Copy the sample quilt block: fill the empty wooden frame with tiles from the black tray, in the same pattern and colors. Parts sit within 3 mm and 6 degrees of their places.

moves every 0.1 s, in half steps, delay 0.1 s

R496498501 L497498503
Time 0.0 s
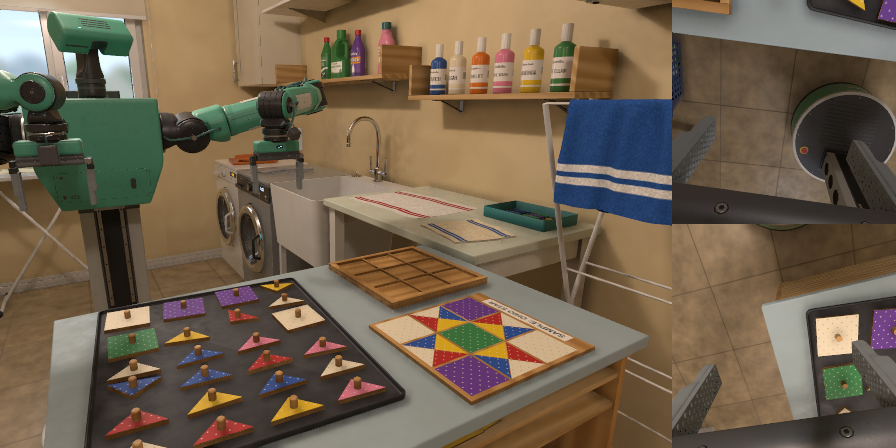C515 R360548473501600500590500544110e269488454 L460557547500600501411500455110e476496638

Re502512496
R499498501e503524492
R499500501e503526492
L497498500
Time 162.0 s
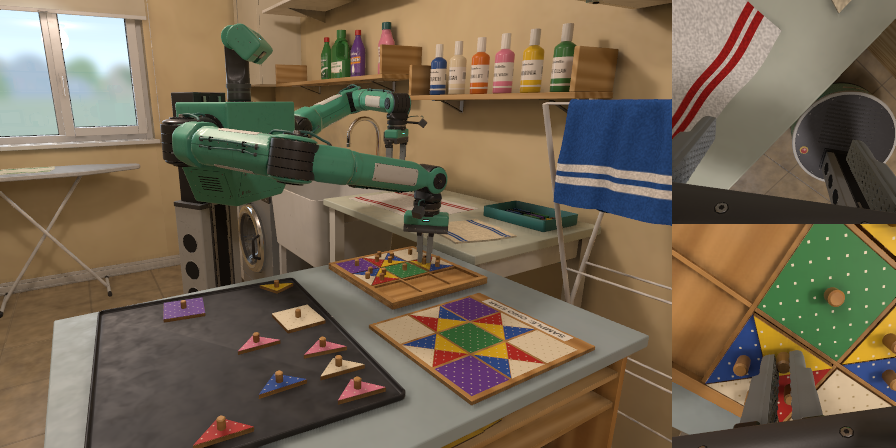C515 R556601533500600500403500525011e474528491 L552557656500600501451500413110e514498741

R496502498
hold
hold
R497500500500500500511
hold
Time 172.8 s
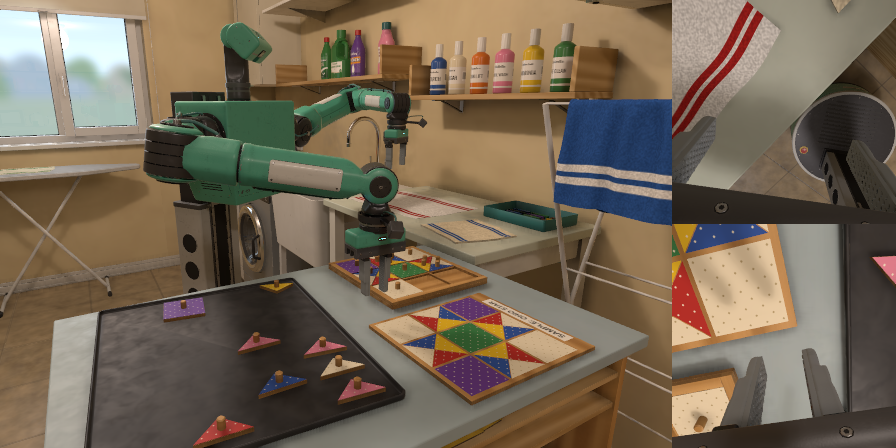C515 R516590457500600500411500455031e423521457 L552557656500600501451500413110e514498741

R443504382
R446508391499504499500
R452512404
R462518424500502500500
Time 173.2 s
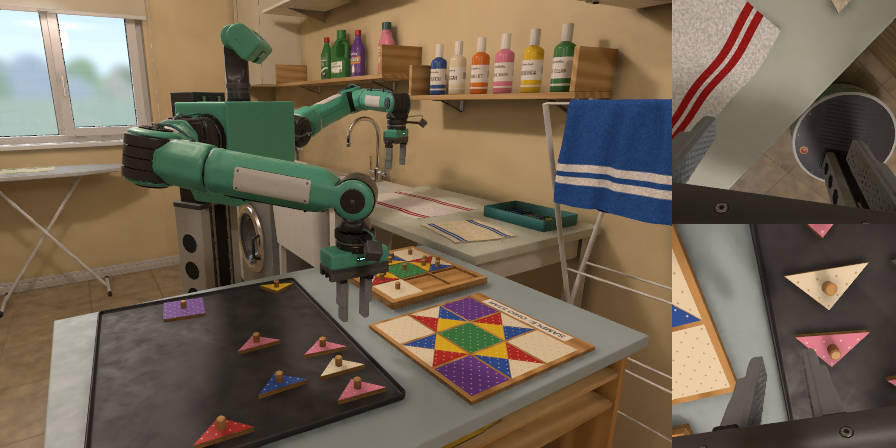C515 R505591433500600500410500457031e415522455 L552557656500600501451500413110e514498741

R472522445499502501500
R485522468
R491520487
R496514498
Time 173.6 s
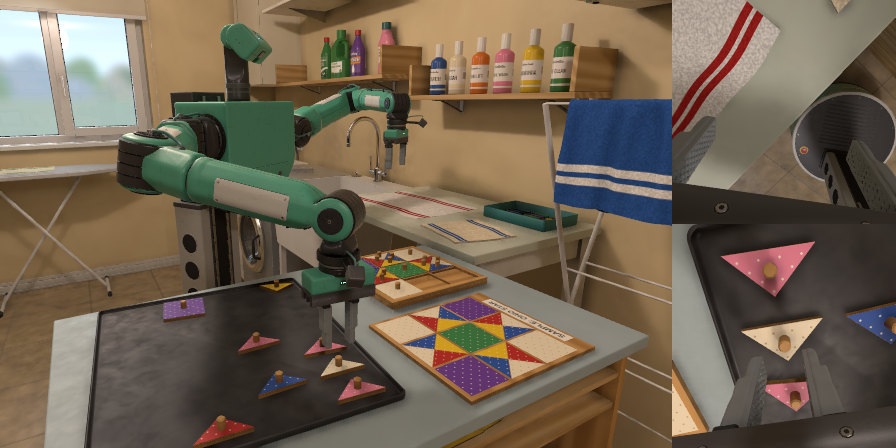C515 R499596420500600500409500458031e414525455 L552557656500600501451500413110e514498741

hold
hold
hold
hold
hold
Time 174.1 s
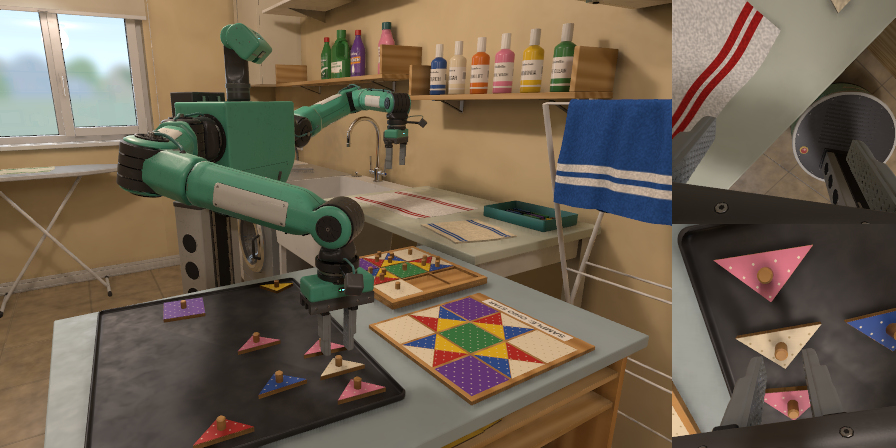C515 R499598420500600500409500458031e414526455 L552557656500600501451500413110e514498741

R500496503
hold
R500498503
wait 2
R499514501
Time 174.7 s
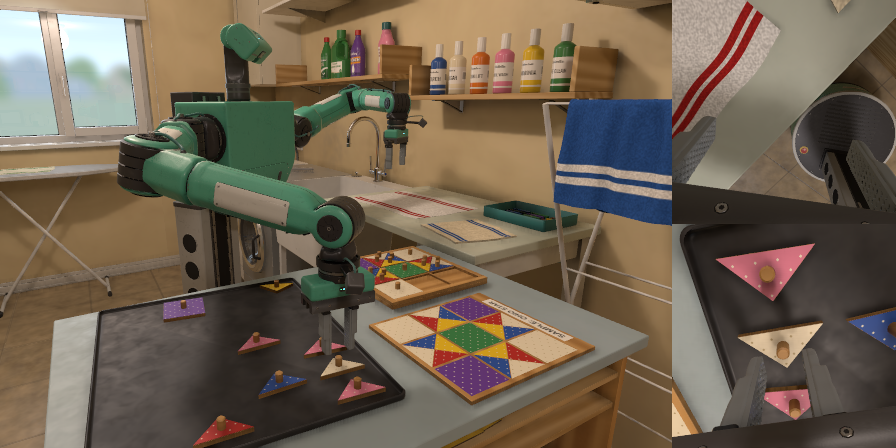C515 R499598420500600500409500458031e414526455 L552557656500600501451500413110e514498741

R500526503
R500530503
R499520501500500500469
R499510501
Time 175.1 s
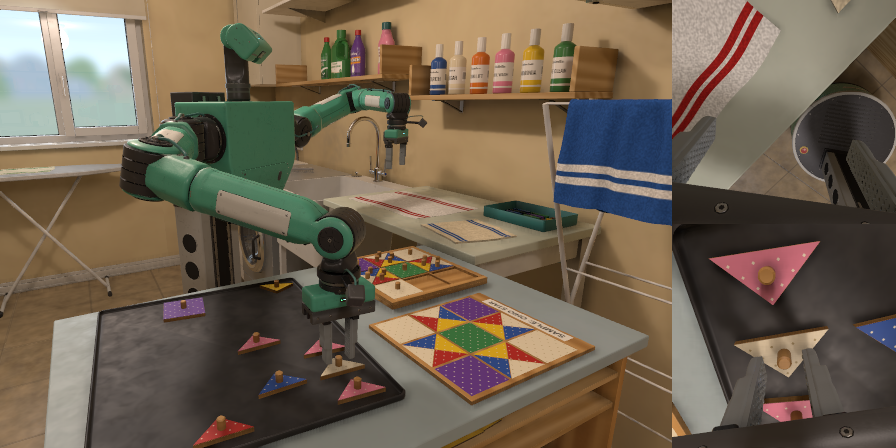C515 R499603420500600500409500458031e415528455 L552557656500600501451500413110e514498741

hold
hold
R499494501
R499472501
R500448503
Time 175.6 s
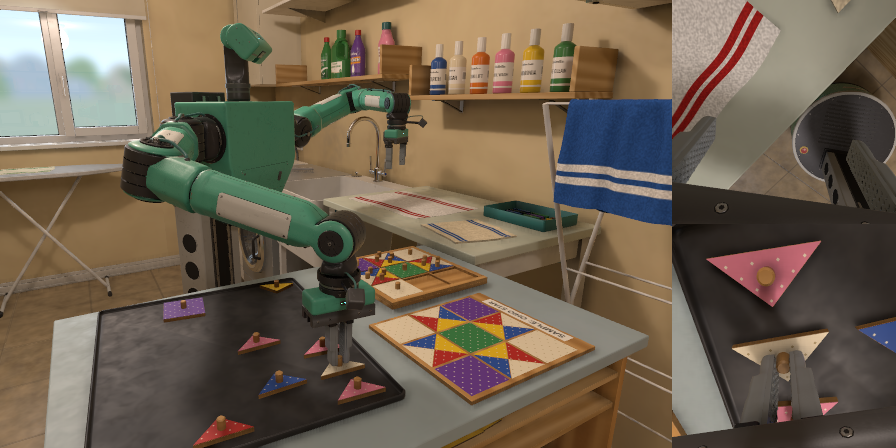C515 R499604420500600500409500458011e415528455 L552557656500600501451500413110e514498741

R509440516e503472500
R519446531e511474501
R537458553500498500500e521478505
R548470572
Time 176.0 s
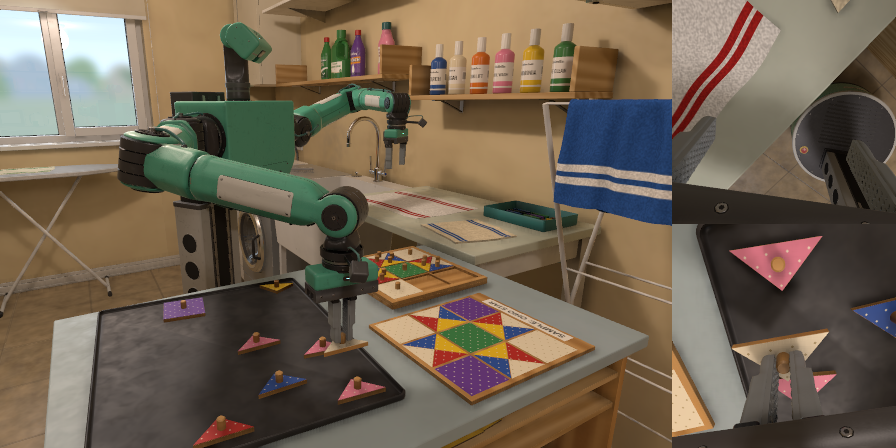C515 R501593423500600500409500458011e415523455 L552557656500600501451500413110e514497741

R563478592500496500500
R569486602
R576490609501496499500
R576492609501496499500
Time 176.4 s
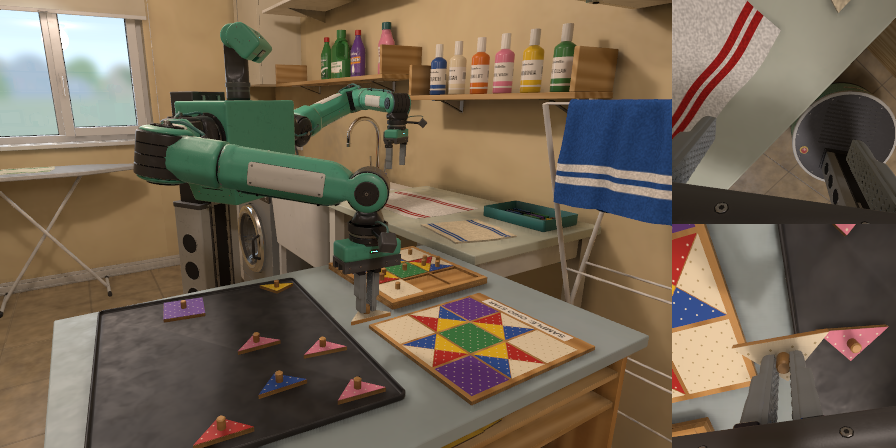C515 R514589441500600500410500456011e422521457 L552557656500600501451500413110e514497741

R576496609500496500500
R574498608e583496533
R573500609500498500500
R574500608501496499500
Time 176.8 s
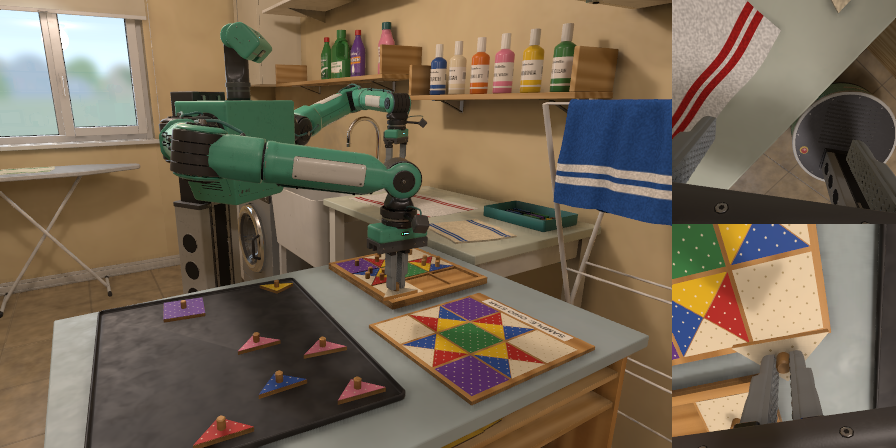C515 R530588464500600500411500454011e437521462 L552557656500600501451500413110e514497741

R574504608501496499500
R572508605500496500500
R565510595
R556512581500498497500
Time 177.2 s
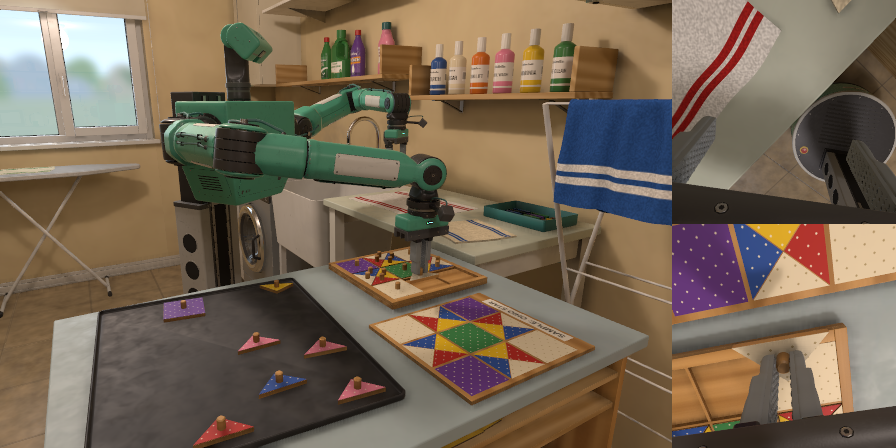C515 R546589486499600500412499452011e454522472 L552557656500600501451500413110e514497741

R540516560500498497500
R525520540
R512518519
R502514506
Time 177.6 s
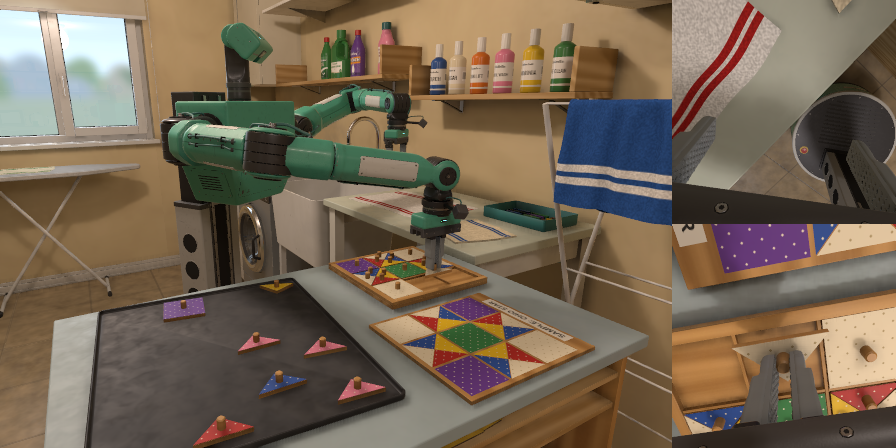C515 R555593500500600500413500451011e465524480 L552557656500600501451500413110e514497741

hold
hold
hold
R497498500
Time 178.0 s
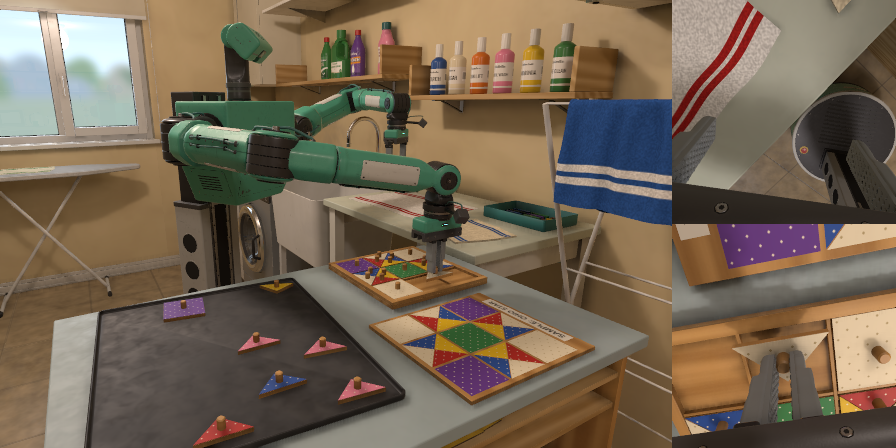C515 R556595501500600500413500451011e465525481 L552557656500600501451500413110e514497741

hold
R496500498
hold
R496498498
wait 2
R494512500
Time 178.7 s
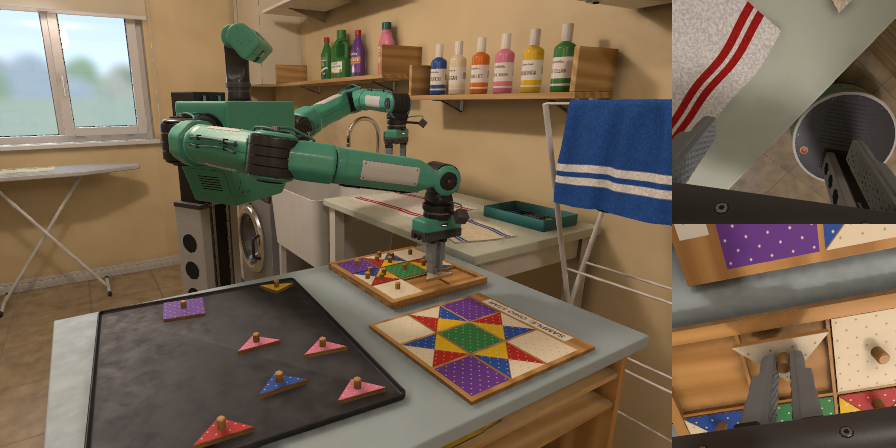C515 R556595501500600500413500451011e465525481 L552557656500600501451500413110e514497741

R494526500
R494530500
R497522500
R499514499
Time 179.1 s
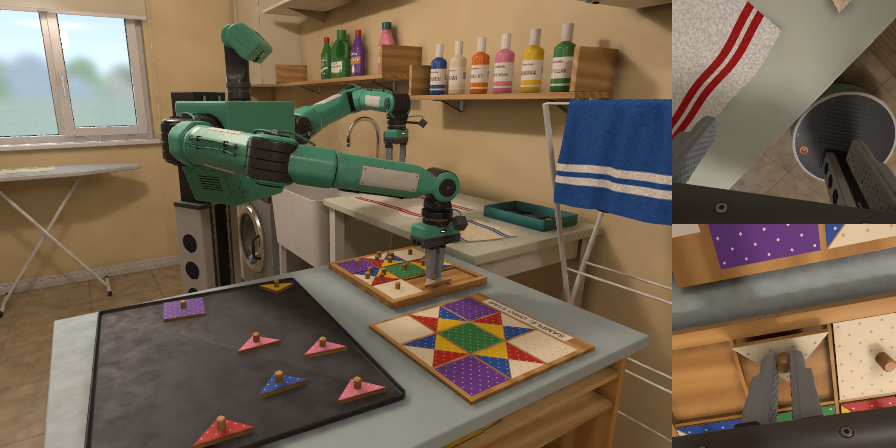C515 R555599501500600500413500451011e465528481 L552557656500600501451500413110e514497741

R500506497
R497502497
R496502498
hold
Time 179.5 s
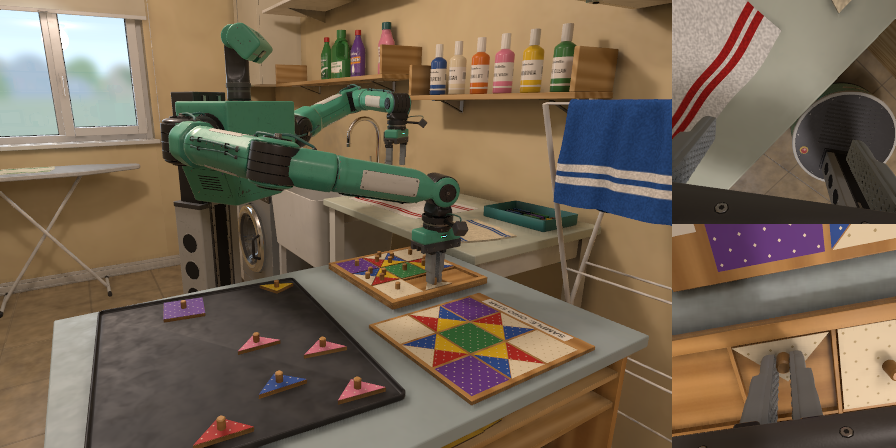C515 R556602501500600500413500451011e465529481 L552557656500600501451500413110e514497741

hold
R497500500500500500510
hold
hold
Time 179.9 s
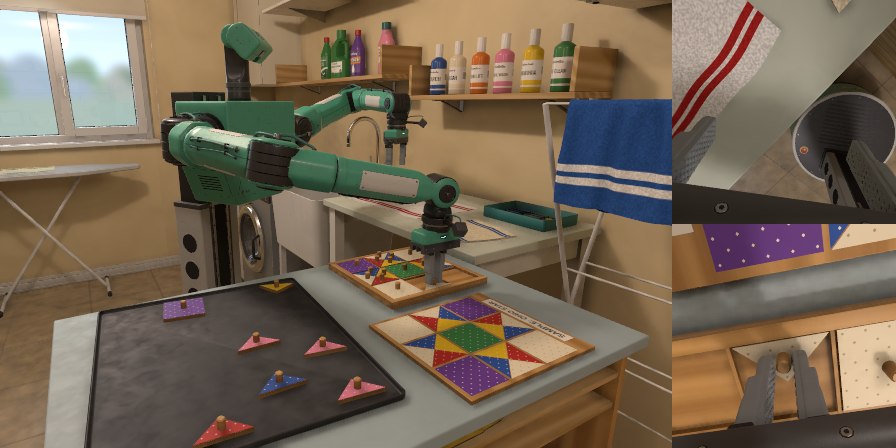C515 R555602501500600500413500451021e465529481 L552557656500600501451500413110e514497741

hold
R499494499
R499478499
R496462498500500500510
R487458488
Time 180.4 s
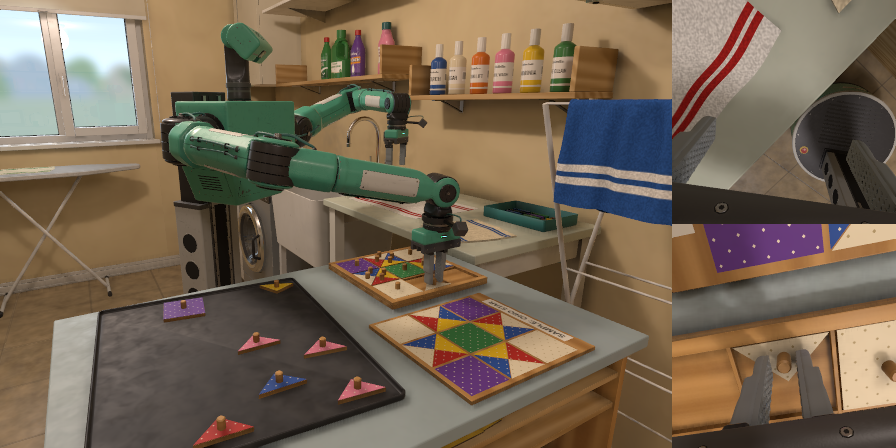C515 R556601500500600500413500451021e465528481 L552557656500600501451500413110e514497741

R473462473
R456470451500502500500e461478465
R442478431
R427486415
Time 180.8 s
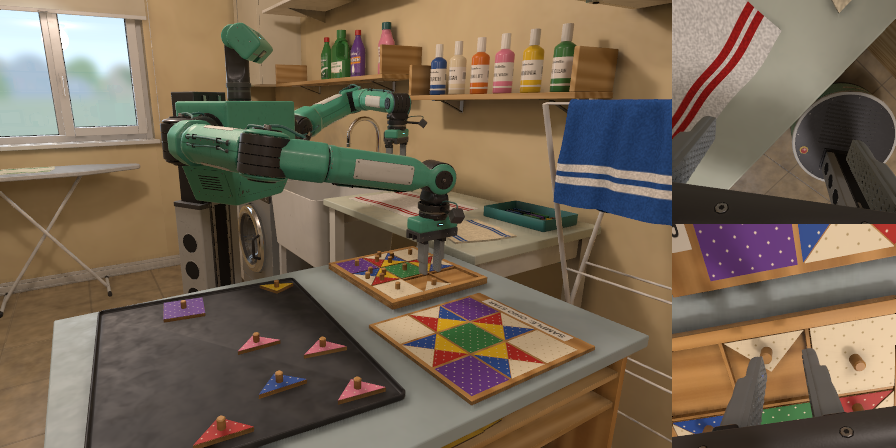C515 R551593495500600500413500451031e460524476 L552557656499600501451500413110e514497741

R418490404
R415490399500502500500
R412492399
R412494399
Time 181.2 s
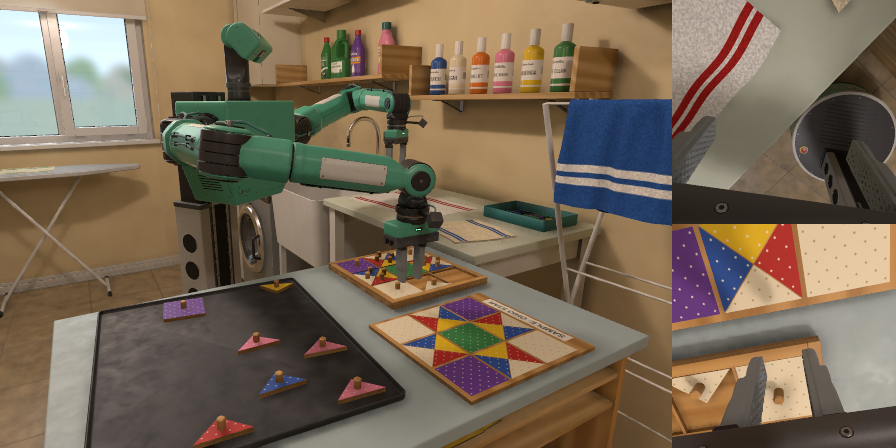C515 R535591476500600500412500452031e443522465 L552557656500600501451500413110e514497741

R414496400501502501500
R415496399e425494476
R415496399
R414496400
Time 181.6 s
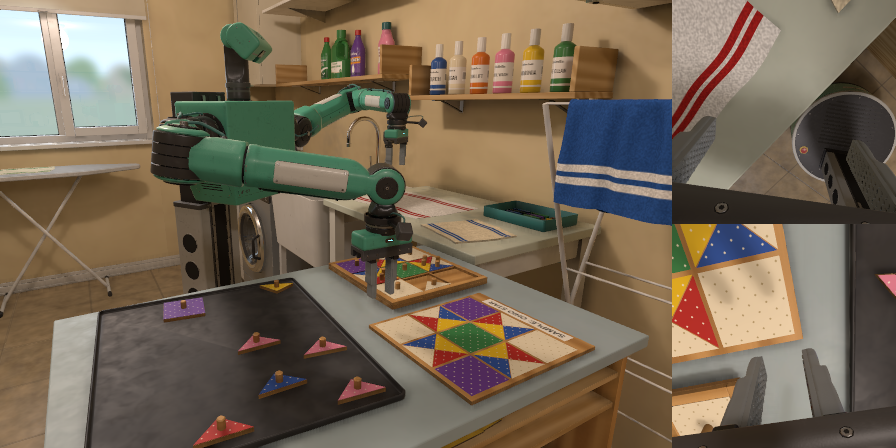C515 R518590455500600500412500453031e425521458 L552557656500600501451500413110e514498741

R414498400500502500500
R414500400
R414500400
R415500401
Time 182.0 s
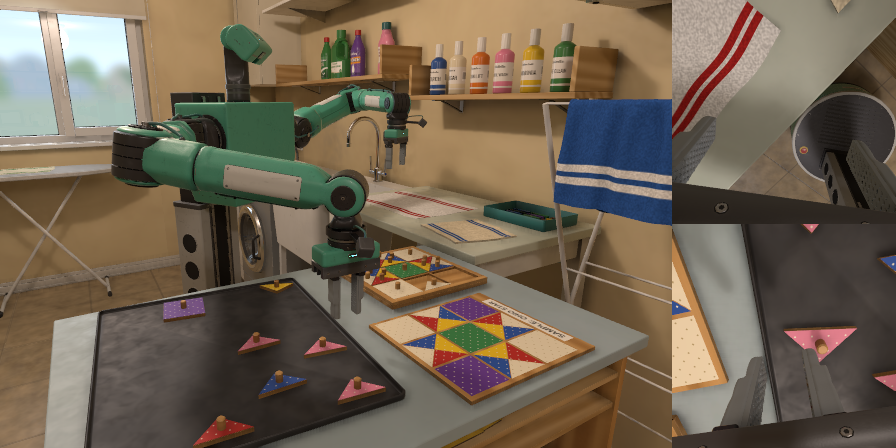C515 R500590433500600500411500454031e410522454 L552557656500600501451500413110e514498741

R417502400499502501500e460500498
R415502399e467498499
R415504401500502500500e473502500
R415506401
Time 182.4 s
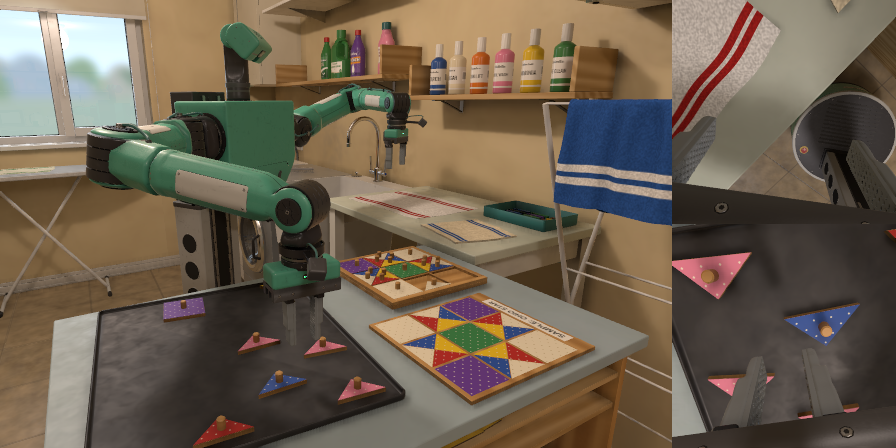C515 R483590412500600500411500454031e401522453 L552557656500600501451500413110e514497741

R418504402
R424508412497502500500
R435512427
R451516445
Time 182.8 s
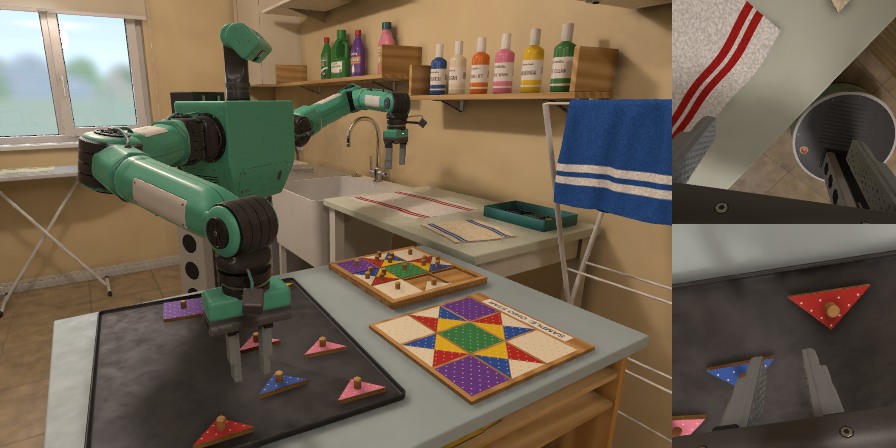C515 R466592392500600501411501455031e398524453 L552557656500600501451500413110e514497741

R468518461
R484520482
R495516497
R500508503
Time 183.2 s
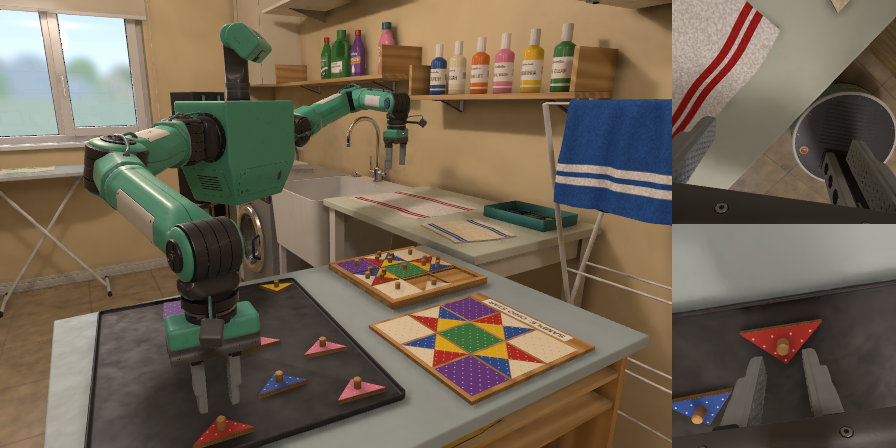C515 R459597382500600500410500456031e400527454 L552557656500600501451500413110e514497741

hold
hold
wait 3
R500496503
hold
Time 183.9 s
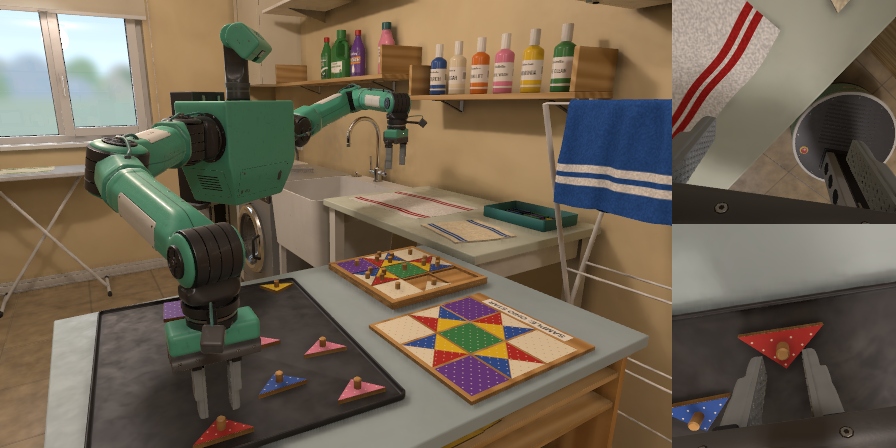C515 R459598383500600500410500456031e400527454 L552557656500600501451500413110e514497741

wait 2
R498514504
R498528504
R500530503
R499520501500500500469
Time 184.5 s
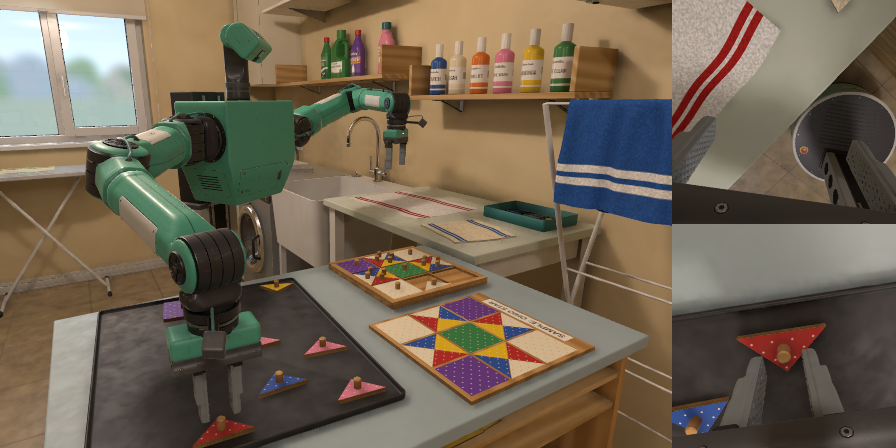C515 R459601383500600500410500456031e400529454 L552557656500600501451500413110e514497741

hold
hold
hold
R499494501
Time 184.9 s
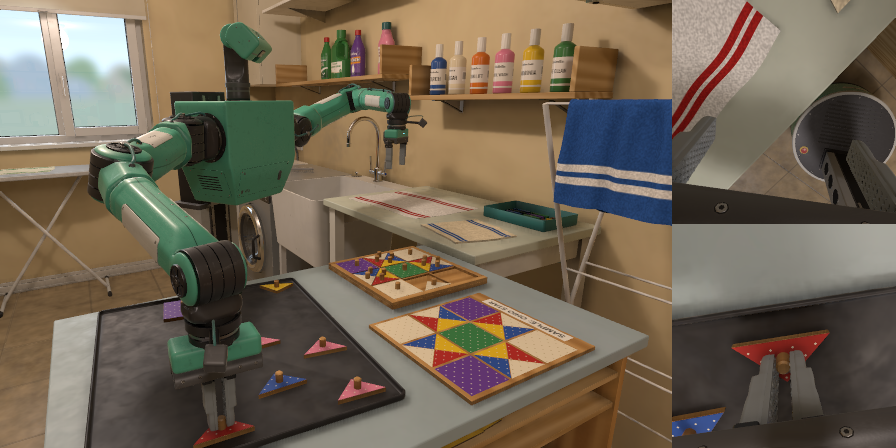C515 R459604383500600500410500455011e401530454 L552557656500600501451500413110e514497741

R499472501
R501448504
R510440518500496500500
R524448533500488500500
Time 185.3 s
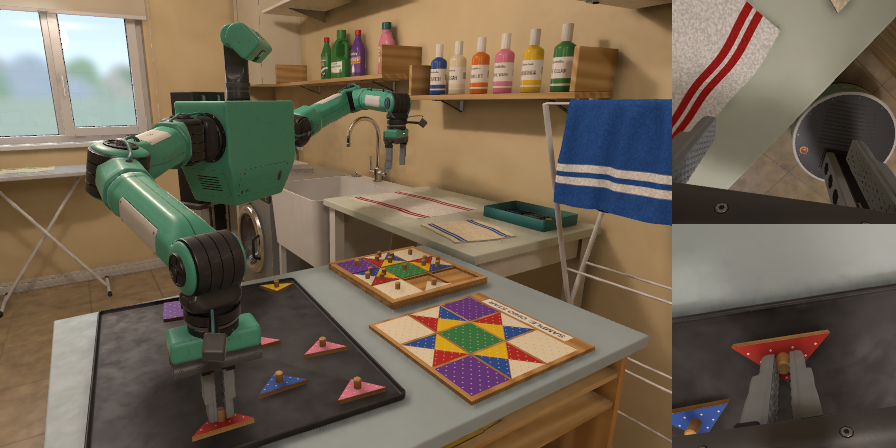C515 R459599383500600500410500456011e400528454 L552557656500600501451500413110e514497741

R539460553500480500500
R554472573501474501500e496482498
R570482591503466500500e507486502
R582488604501462499500e514486501
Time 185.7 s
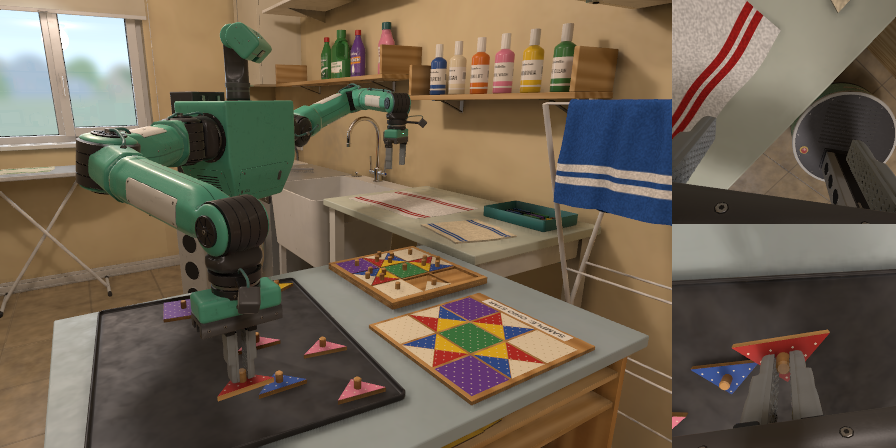C515 R467591393500600499417499444011e396524453 L552557656500600501451500413110e514497741

R584490610501460499500
R584492610501460499500
R584494610501458499500
R584494610500458500500
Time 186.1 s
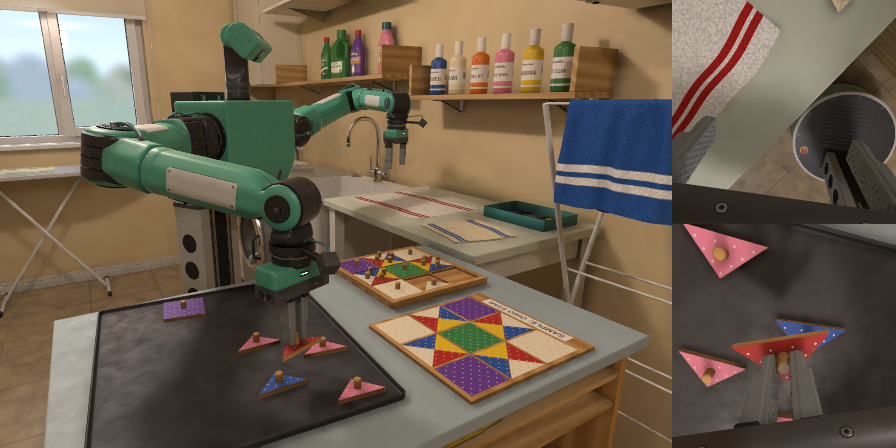C515 R484589415500600500436500423011e400521453 L552557656500600501451500413110e514497741

R584494610501460501500
R584496610501460501500
R583498608501460499500e569496511
R583498608501460499500e577496514
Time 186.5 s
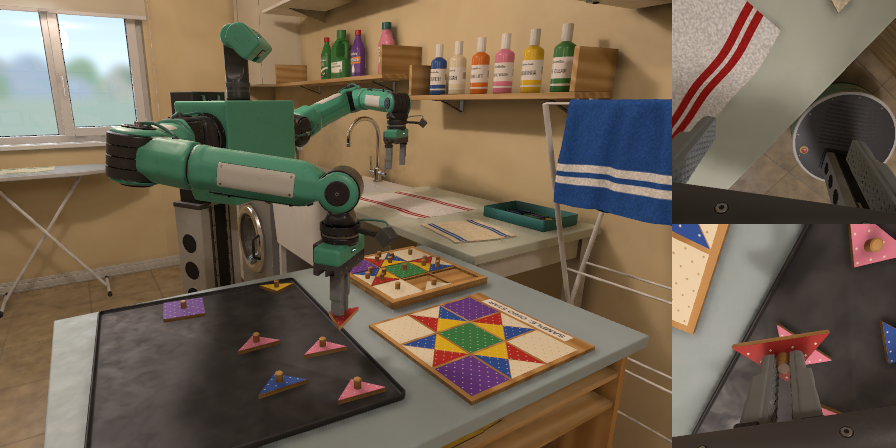C515 R502588437499600500461500408011e411521454 L552557656500600501451500413110e514497741

R583498608501460499500e584498519
R583500608500458500500e589502525
R584502607500458500500e589502531
R584500607500460500500
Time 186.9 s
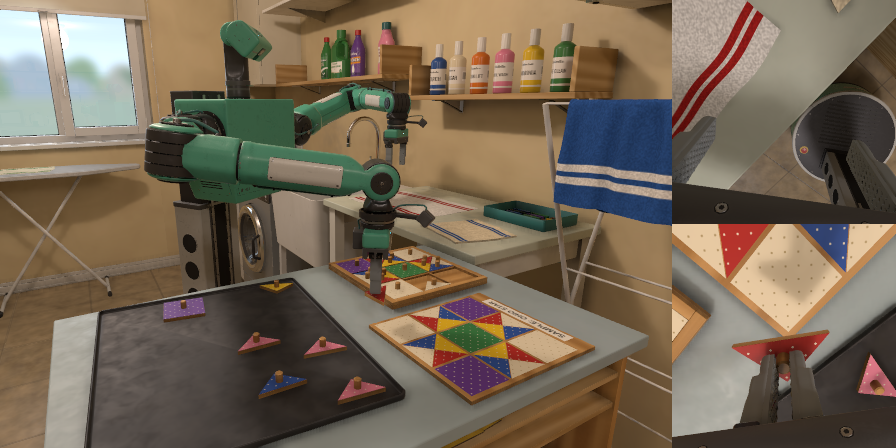C515 R520588460500600500490500400011e427521458 L552557656500600501451500413110e514497741

R586500608501460499500
R583504608501460499500
R582506607500460497500
R580506605499460499500
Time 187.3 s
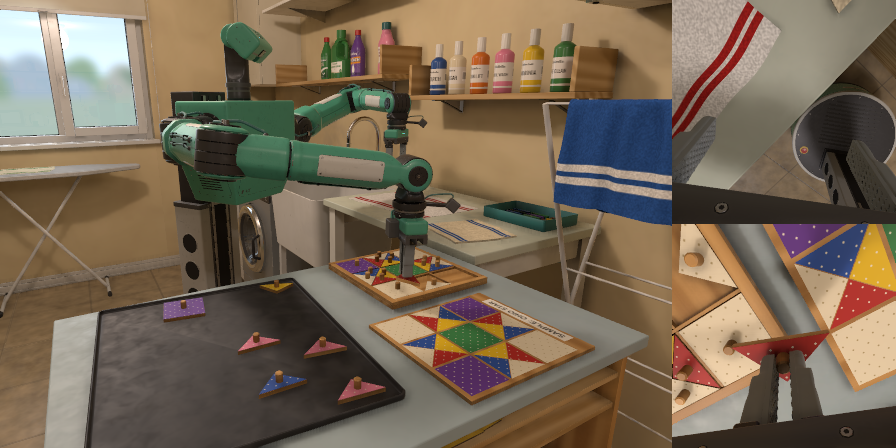C515 R538589483499600500520500402011e447522467 L552557656500600501451500413110e514497741

R574506595500464500500
R562510582501470499500
R545514559500478497500
R529516539500484497500
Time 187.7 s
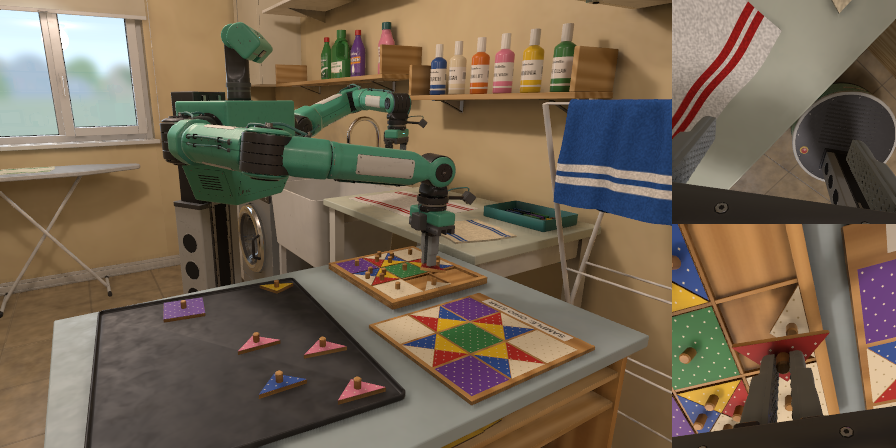C515 R554591503499600500544501410011e464524479 L552557656500600501451500413110e514497741

R513514518
R502512506500498500500
R497506500
hold
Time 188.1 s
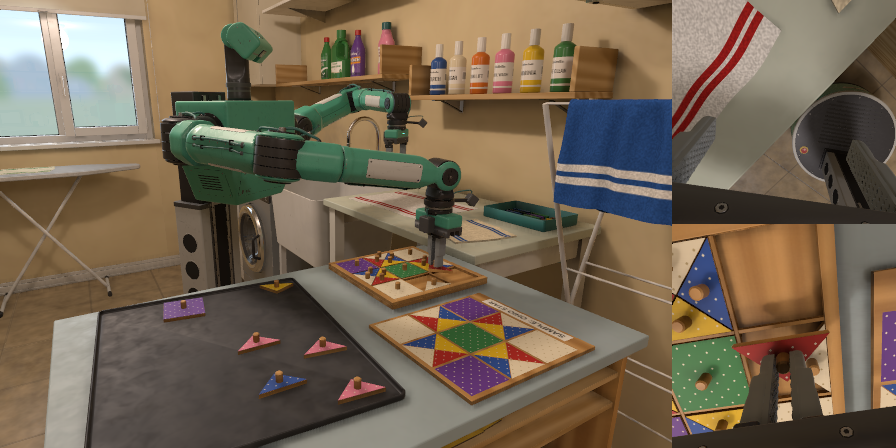C515 R558594509500600500551500414011e468526484 L552557656500600501451500413110e514497741

hold
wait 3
R496500496
hold
hold
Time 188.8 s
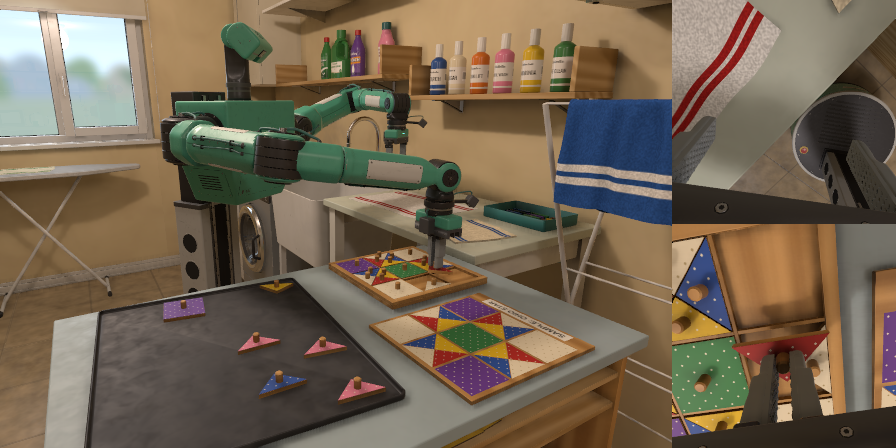C515 R558595508500600500551500414011e468526484 L552557656500600501451500413110e514497741

hold
R496514501
R494528502
R493528501
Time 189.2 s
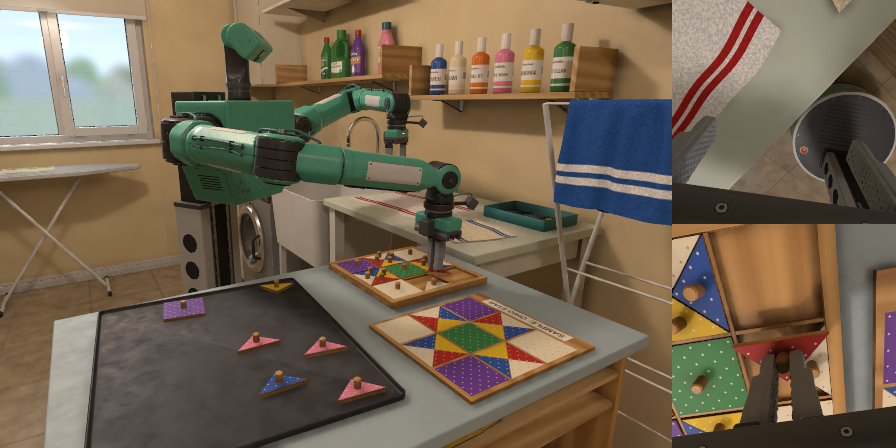C515 R558597508500600500551500414011e468527484 L552557656500600501451500413110e514497741

R496516498
R497506497
R497504497
hold
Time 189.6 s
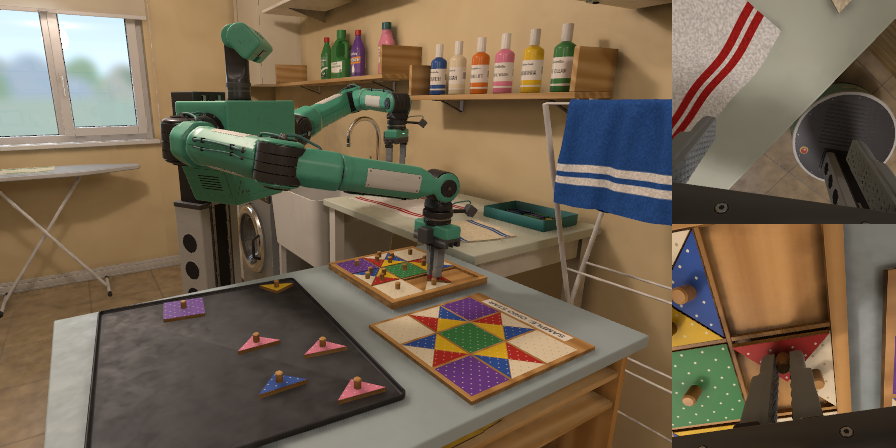C515 R557600508500600500550500414011e468529484 L552557656500600501451500413110e514497741

R497504500
R499504501
R499506501
hold
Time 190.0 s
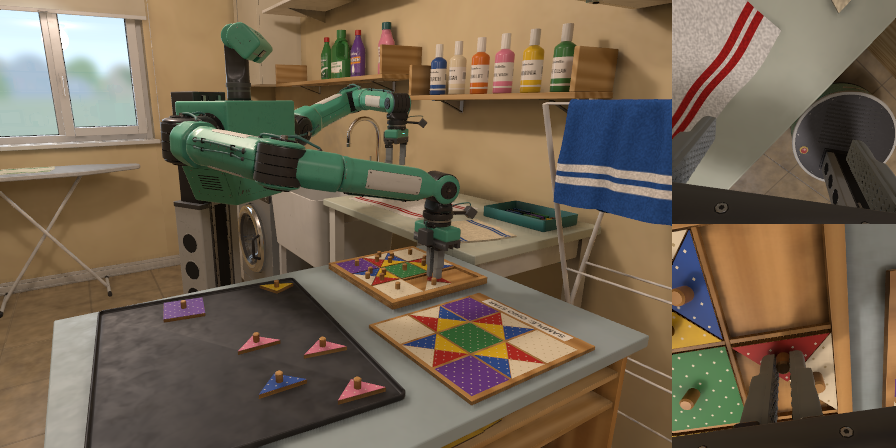C515 R557602508500600500550500414011e468530484 L552557656500600501451500413110e514497741

hold
hold
R499498499500498500510
hold
hold
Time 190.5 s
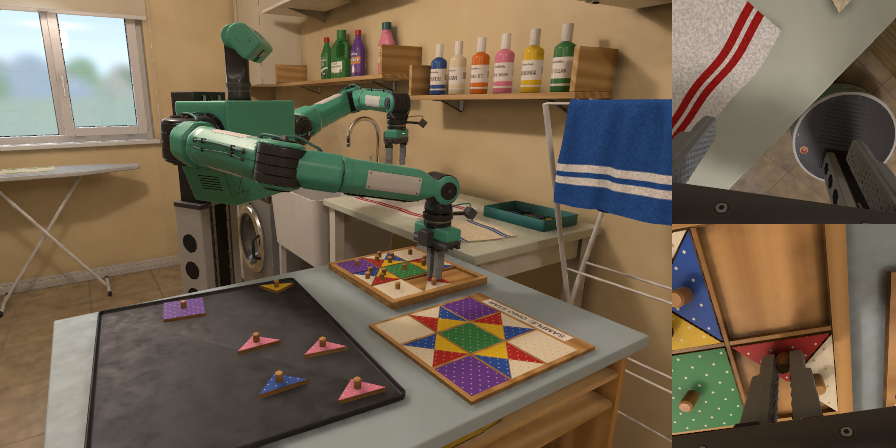C515 R558602508500600500551500414018e469530484 L552557656500600501451500413110e514497741

hold
R497488500
R497470500e500482500
R491458492501498499510e492472491
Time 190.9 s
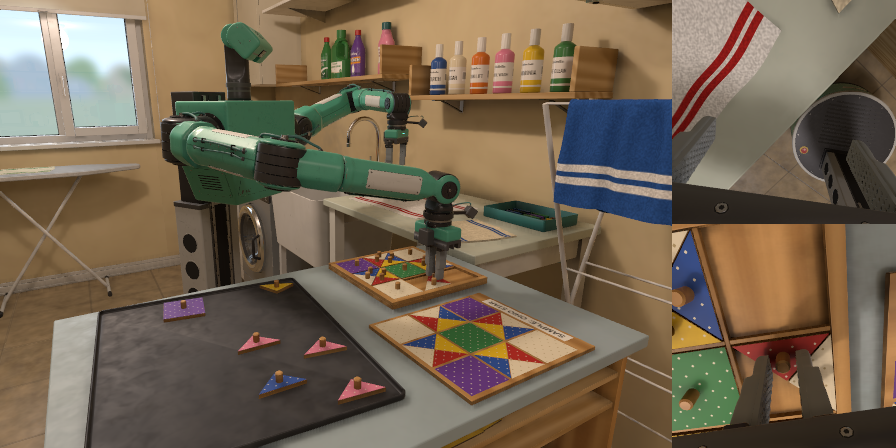C515 R558601508500600500551500414021e469530484 L552557656500600501451500413110e514497741

R479458479500492500500e485474484
R464464460500484500500e471484470
R450474440500474500500e454490458
R434482420501466501500
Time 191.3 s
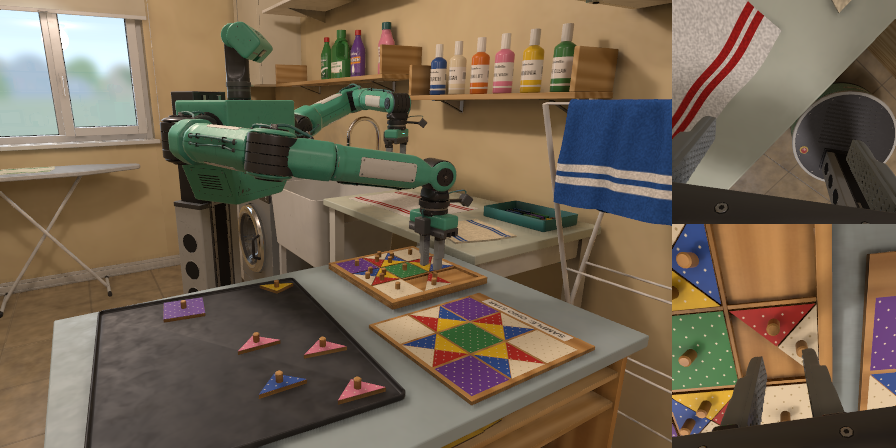C515 R553593503500600500558500419031e465524480 L552557656499600501451500413110e514497741

R421484405501458501500
R411490397501454501500
R408492394501452499500
R410494396500454500500
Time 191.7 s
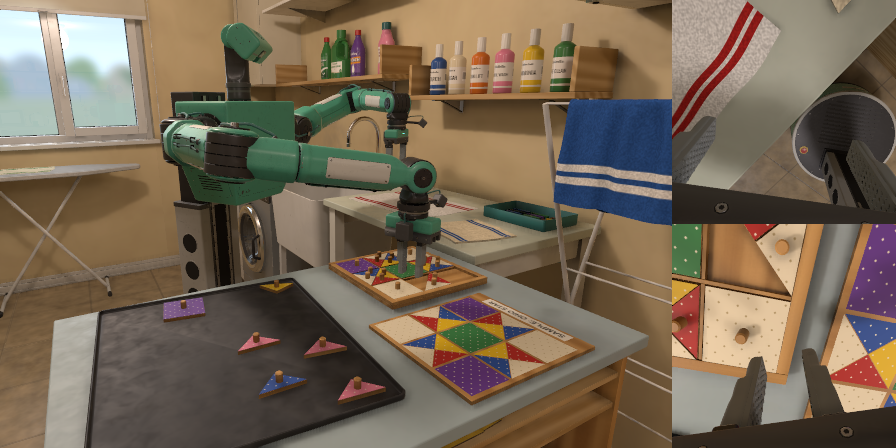C515 R537590483500600500580500440031e448523468 L552557656500600501451500413110e514498741

R411494397500454500500
R413496396501452501500e415498468
R411498394501452501500e418498474
R411500394501454501500e423496480
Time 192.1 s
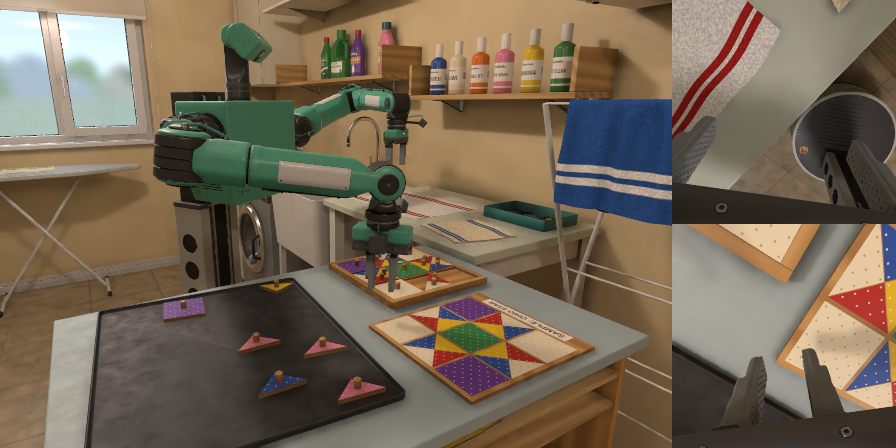C515 R519590460500600500596500471031e428523458 L552557656500600501451500413110e514497741

R411500397500454500500
R413500396500454500500
R411502394500452500500
R413506396500452500500
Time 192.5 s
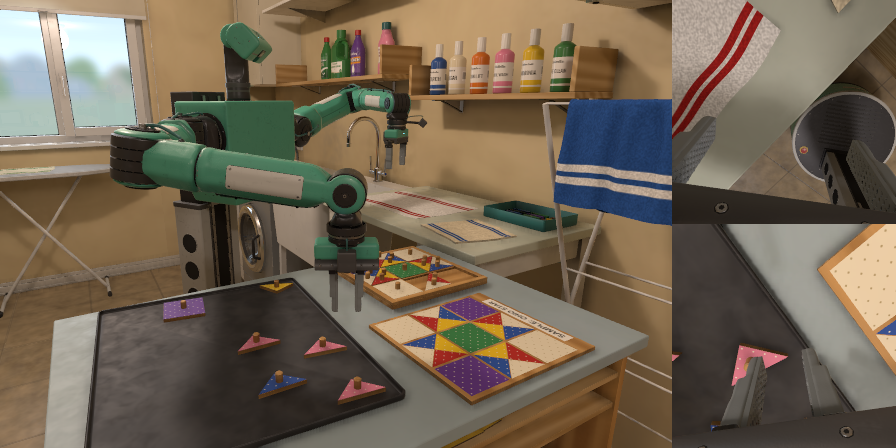C515 R501590438501600500600499504031e411522454 L552557656500600501451500413110e514497741

R411506397499452501500
R416508403499456501500
R427510415500462500500
R443516433500468500500
